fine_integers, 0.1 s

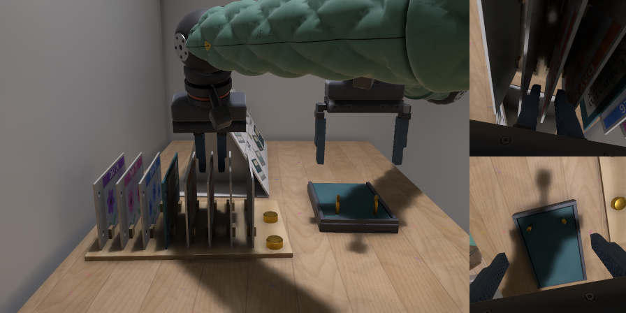R 578 -23 914, 0 0 -100, 100 0 0, 110. L 815 -33 897, 2 -32 -95, 100 8 0, 20. Base. Camera 732 635 1092, 6 -96 -26, -100 -6 -1
57788,-2342,91427,-22208,-22219,-26,11000,81509,-3265,89733,19559,21161,-3300,2022,0,0,0

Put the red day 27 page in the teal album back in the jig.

57802,-2341,91421,-22212,-22223,-15,11000,81570,-3187,89770,19559,21167,-3289,22,-1,3,-2
